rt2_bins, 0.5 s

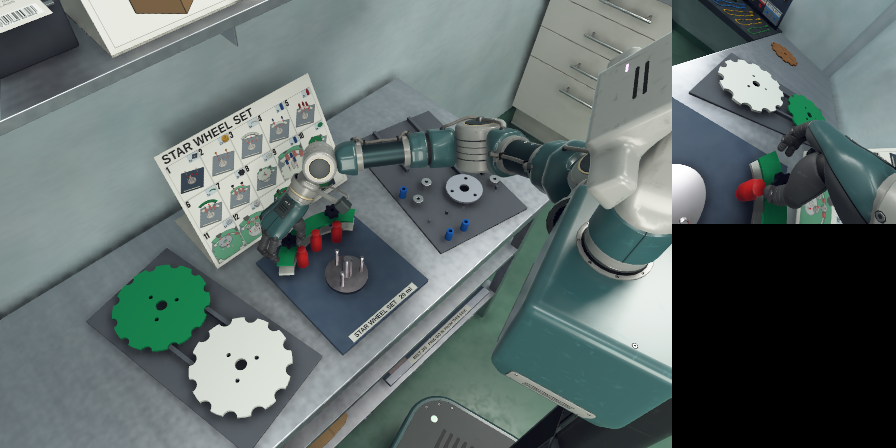R 574 -55 866, 2 4 -100, 31 95 5, 51, tips 17 9 125, 24 75 125, 6 75 125, -10 41 66, -21 39 59. Base. Camera 146 420 1812, 31 -50 -80, -85 -53 1

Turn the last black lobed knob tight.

0 151 136 128 128 128 128 156 127 133 128 128 128 128 128 128 128 128 128 128 128 128 128 128 128 128
